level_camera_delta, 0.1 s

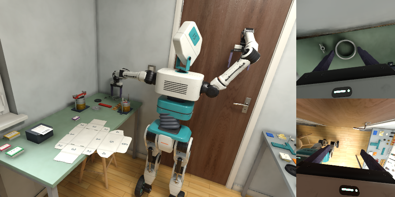R 734 208 1322, 0 100 0, 91 0 -41, 128. L -302 722 1782, 0 100 0, 93 0 -36, 98. Base. Camera 1566, 3 38 93, 100 -9 0

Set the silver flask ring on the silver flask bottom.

L500510500500500500505 B500500500
